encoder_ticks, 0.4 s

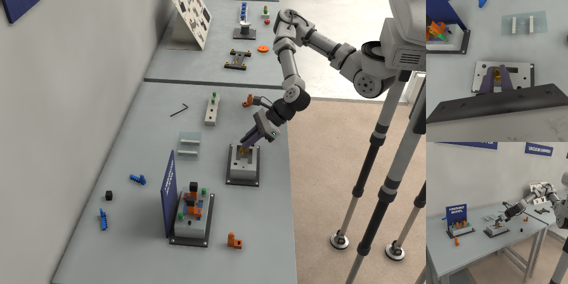R joints 34 105 -94 141 -129 76 96, 633 234 101, 65 24 -72, 35 -94 0, 14. Torso joints 625. Base. Camera 535 1239 952, 15 -75 -64, -98 -20 0
2437,3246,977,3653,584,2915,3143,14,625,0,0,2048

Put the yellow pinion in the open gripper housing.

2435,3235,956,3656,558,2915,3152,0,625,0,0,2048
